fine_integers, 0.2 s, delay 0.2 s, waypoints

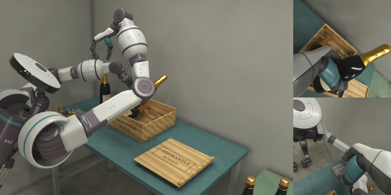R 598 57 525, 0 1 -100, -56 83 0, 47, tips 21 25 153, 30 92 155, 6 91 154. L 864 -30 249, -6 -93 -36, -61 -25 75, 78, tips 16 -12 153, 29 -110 155, 5 -112 155. Base. Camera -405 -1176 930, 69 61 -38, 67 -74 4
59798,5747,52542,-9276,29968,85,4654,2119,2453,15322,2966,9163,15465,613,9130,15424,86367,-3030,24916,18371,-6673,3760,7847,1640,-1226,15330,2889,-11038,15492,504,-11187,15481,0,0,0

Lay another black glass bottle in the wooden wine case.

59516,5761,52742,-9263,29996,117,4700,2155,2493,15320,2967,9151,15466,619,9047,15403,87307,-5553,23416,20659,-4223,2477,6341,2269,-3718,15101,2851,-9154,15443,573,-9718,15328,1,9,3
